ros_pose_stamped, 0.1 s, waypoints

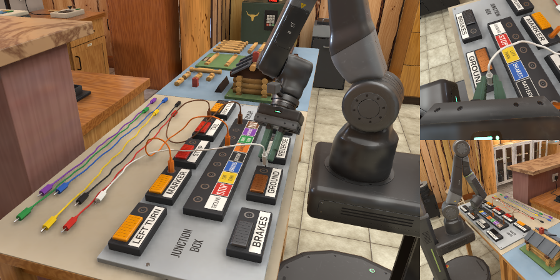R 283 68 74, 16 62 -77, 97 -25 0, 13. Base. Camera 181 868 532, 26 -85 -46, -95 -30 0
pose: {position: {x: 0.2830, y: 0.0675, z: 0.0740}, orientation: {x: -0.745, y: -0.575, z: -0.269, w: 0.206}}
gripper: {position: 0.0133}
base: {forward: 0.0000, left: 0.0000, turn_left: 0.000}

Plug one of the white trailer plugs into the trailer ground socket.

pose: {position: {x: 0.2832, y: 0.0674, z: 0.0648}, orientation: {x: -0.745, y: -0.575, z: -0.269, w: 0.206}}
gripper: {position: 0.0002}
base: {forward: 0.0003, left: -0.0001, turn_left: 0.000}
